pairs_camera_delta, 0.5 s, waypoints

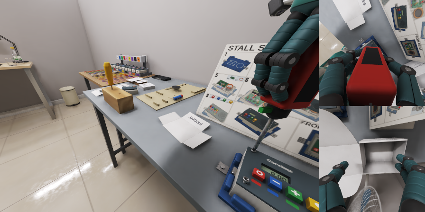R 497 60 53, 0 88 47, 72 -33 61, 112, tips 0 -65 145, 12 64 146, -12 64 146. L 201 -27 163, 0 88 47, 100 -4 7, 35, tips 0 26 144, 12 -26 146, -12 -26 146. Base. Head 35 28. Camera 246, 0 -88 -47

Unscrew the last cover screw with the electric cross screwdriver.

R: position x=+0 y=+1 z=+0 rotation rx=+0.0 ry=+0.0 rz=+0.0 grip=+1 thumb thumb_x=+0 thumb_y=+0 thumb_z=+0 index index_x=+0 index_y=+0 index_z=+0 middle middle_x=+0 middle_y=+0 middle_z=+0 | L: position x=+0 y=+7 z=+4 rotation rx=-0.1 ry=+0.0 rz=+0.1 grip=-15 thumb thumb_x=+0 thumb_y=-36 thumb_z=-18 index index_x=+0 index_y=+32 index_z=-13 middle middle_x=+0 middle_y=+32 middle_z=-13
